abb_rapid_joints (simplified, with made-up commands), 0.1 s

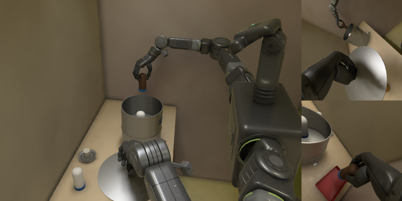R joints 130 74 -124 78 120 -57 -35, 531 -475 260, 0 1 -100, 86 51 0, 34, tips 15 24 124, 20 73 125, 3 73 126, -12 65 121, -27 67 110. L joints 107 79 -83 132 104 -55 -30, 392 203 308, 34 -1 -94, -20 98 -8, 18, tips 13 -32 124, 21 -64 125, 4 -66 125, -12 -60 122, -28 -63 110. Torso joints 208. Base. Camera 255 658 854, 17 -83 -54, -97 -22 4
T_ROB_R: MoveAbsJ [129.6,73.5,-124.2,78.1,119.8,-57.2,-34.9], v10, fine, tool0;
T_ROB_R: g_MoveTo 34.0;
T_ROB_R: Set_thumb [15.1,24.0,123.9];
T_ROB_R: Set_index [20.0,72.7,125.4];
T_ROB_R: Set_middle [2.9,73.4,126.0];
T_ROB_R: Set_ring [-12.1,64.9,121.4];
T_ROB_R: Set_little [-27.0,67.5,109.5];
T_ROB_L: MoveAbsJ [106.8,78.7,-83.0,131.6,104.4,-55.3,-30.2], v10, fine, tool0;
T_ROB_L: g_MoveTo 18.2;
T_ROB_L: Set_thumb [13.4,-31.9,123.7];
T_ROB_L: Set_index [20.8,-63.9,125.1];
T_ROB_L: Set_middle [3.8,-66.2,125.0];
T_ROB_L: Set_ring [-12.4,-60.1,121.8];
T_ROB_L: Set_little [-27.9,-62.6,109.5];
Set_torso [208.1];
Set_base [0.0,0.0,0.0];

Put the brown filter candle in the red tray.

T_ROB_R: MoveAbsJ [121.5,75.7,-123.3,82.4,113.7,-46.8,-27.8], v400, fine, tool0;
T_ROB_R: g_MoveTo 19.0;
T_ROB_R: Set_thumb [17.1,65.0,105.9];
T_ROB_R: Set_index [19.7,45.5,116.4];
T_ROB_R: Set_middle [4.7,55.0,119.7];
T_ROB_R: Set_little [-27.1,67.3,109.5];
T_ROB_L: MoveAbsJ [106.9,78.7,-82.9,131.6,104.5,-55.4,-30.2], v10, fine, tool0;
T_ROB_L: g_MoveTo 3.4;
T_ROB_L: Set_thumb [15.0,-42.8,120.8];
T_ROB_L: Set_index [20.8,-54.5,122.5];
T_ROB_L: Set_middle [3.9,-63.9,124.0];
T_ROB_L: Set_ring [-12.4,-60.2,121.8];
T_ROB_L: Set_little [-27.9,-62.7,109.5];
Set_base [-0.1,0.0,0.0];
